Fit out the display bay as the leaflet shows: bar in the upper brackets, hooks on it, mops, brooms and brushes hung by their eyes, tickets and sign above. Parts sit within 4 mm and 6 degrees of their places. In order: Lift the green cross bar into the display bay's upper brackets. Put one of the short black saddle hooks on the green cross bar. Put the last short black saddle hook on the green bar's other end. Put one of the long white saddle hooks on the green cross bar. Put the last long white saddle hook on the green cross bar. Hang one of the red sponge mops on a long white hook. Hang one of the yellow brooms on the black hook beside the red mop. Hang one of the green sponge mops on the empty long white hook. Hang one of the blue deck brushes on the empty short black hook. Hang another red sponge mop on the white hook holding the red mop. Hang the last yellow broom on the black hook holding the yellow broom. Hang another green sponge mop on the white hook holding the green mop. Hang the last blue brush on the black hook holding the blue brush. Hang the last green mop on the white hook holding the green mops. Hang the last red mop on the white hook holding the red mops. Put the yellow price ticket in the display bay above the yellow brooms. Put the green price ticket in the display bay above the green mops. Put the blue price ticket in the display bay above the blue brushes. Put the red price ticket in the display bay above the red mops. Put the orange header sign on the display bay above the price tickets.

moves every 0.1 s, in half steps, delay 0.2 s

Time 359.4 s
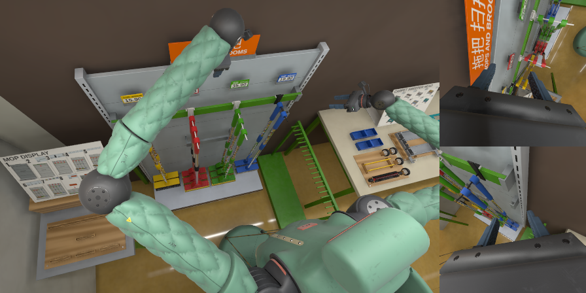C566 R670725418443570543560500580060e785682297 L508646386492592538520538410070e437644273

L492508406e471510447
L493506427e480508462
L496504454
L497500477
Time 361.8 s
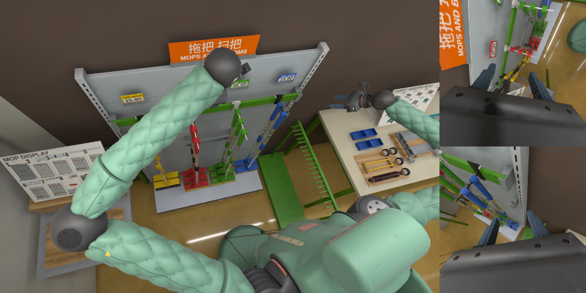C566 R670725418443570543560500580060e785682298 L506649363492593537520538410070e429646259

done
